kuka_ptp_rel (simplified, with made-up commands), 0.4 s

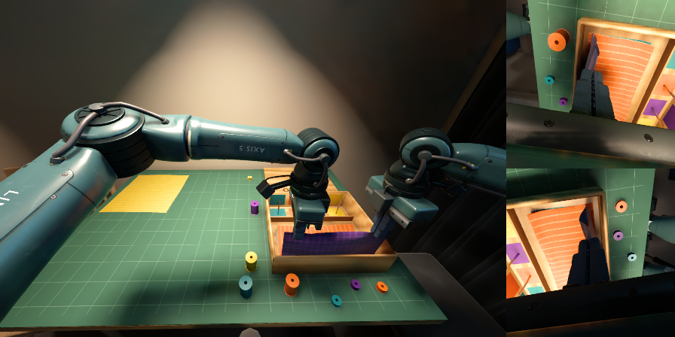R joints 99 70 -90 119 -82 97 134, 377 -298 931, -2 0 -100, -100 -10 2, 2. L joints 107 -4 -98 85 -70 83 171, 376 -110 931, -3 0 -100, 99 -10 -3, 2. Torso joints 308. Base. Head -1 31. Camera 119 -1 1259, 86 -1 -52, -2 -100 0

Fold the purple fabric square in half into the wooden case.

R: PTP_REL {A1 -1.98, A2 -3.67, A3 -1.18, A4 -5.66, A5 -0.69, A6 -0.32, A7 0.09}
R: GRIP(0.0)
L: PTP_REL {A1 -2.85, A2 -0.71, A3 -1.12, A4 -5.79, A5 0.87, A6 0.54, A7 -2.68}
L: GRIP(0.0)
